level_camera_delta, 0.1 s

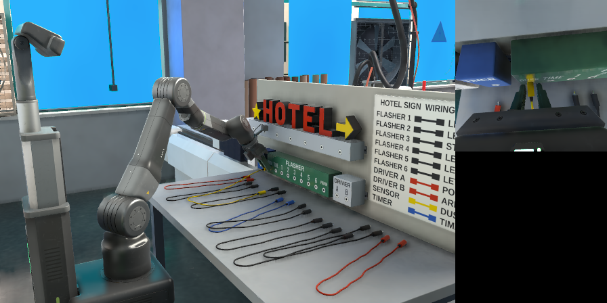R 152 453 1756, 51 82 26, 45 0 -89, 22. Base. Camera 1383, 0 21 98, 100 2 0

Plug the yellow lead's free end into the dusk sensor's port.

R498499499 B500500500
